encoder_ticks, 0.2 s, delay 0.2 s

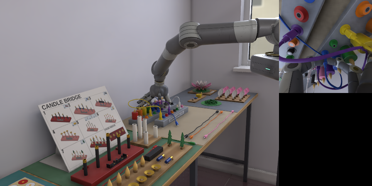R joints 11 88 -56 75 -95 -45 123, 521 -532 57, 0 -34 -94, 98 -17 7, 5, tips 0 -16 157, 30 126 155, 0 13 159, -30 126 156. Torso joints 915. Base. Camera 798 1182 570, -9 -97 -23, -99 10 -4
2175,3045,1407,2899,967,1536,3453,5,0,-16,157,30,126,155,0,13,159,-30,126,156,915,0,0,2048

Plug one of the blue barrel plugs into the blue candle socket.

2169,3055,1415,2909,982,1572,3402,0,0,4,144,30,126,155,0,-17,138,-30,127,156,915,0,0,2048
